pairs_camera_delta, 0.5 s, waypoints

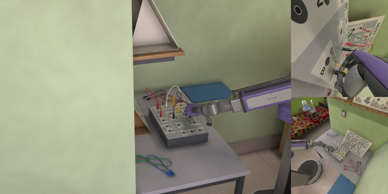R 276 108 2025, 4 16 99, -100 -3 5, 0, tips 16 38 104, 19 57 104, 7 33 70, -8 29 65, -17 31 57. Base. Camera 1928, 0 -88 -47

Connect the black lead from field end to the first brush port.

position x=+1 y=+8 z=+4 rotation rx=-0.6 ry=+0.5 rz=-0.3 grip=+1 thumb thumb_x=+5 thumb_y=+18 thumb_z=-15 index index_x=+3 index_y=-14 index_z=-8 middle middle_x=+0 middle_y=+0 middle_z=+0 ring ring_x=+0 ring_y=+0 ring_z=-1 little little_x=+1 little_y=-1 little_z=+2 | base forward=+0 left=+0 turn_left=+0.0
